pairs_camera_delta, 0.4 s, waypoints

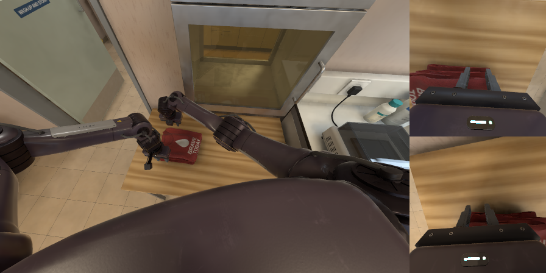R -180 -76 814, -2 29 96, 99 15 -2, 32. L -217 117 705, 0 51 86, -99 -13 8, 35. Base. Camera 741, 0 -51 -86

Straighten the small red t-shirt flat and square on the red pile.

R: position x=+0 y=+2 z=+13 rotation rx=+0.5 ry=+0.5 rz=-0.3 | L: position x=+0 y=+3 z=+1 | base forward=+0 left=+0 turn_left=+0.0
